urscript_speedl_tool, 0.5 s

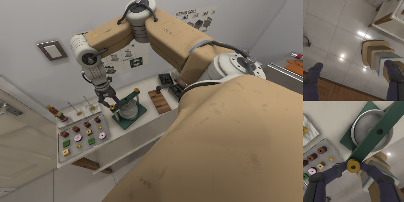R -210 473 334, 0 100 -1, 99 0 -12, 21, tips 0 -20 145, 0 18 146. L -506 316 -239, 0 100 0, 56 0 83, 126, tips 0 75 146, 0 -74 147. Base. Head -56 52. Camera 660, 0 79 62, 100 0 0

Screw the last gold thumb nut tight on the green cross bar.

speedl(in_tool([-0.002, 0.000, 0.000, 0.00, 0.00, 2.11]), a=5) # right
rq_move(242) # right
set_thumb([0.000, 0.000, 0.000]) # right
set_index([0.000, 0.000, 0.000]) # right
speedl(in_tool([0.000, 0.000, 0.000, 0.00, 0.00, 0.00]), a=5) # left
rq_move(0) # left
set_thumb([0.000, 0.000, 0.000]) # left
set_index([0.000, 0.000, 0.000]) # left
set_base([0.000, 0.000, 0.000])
set_head([0.00, 0.00])
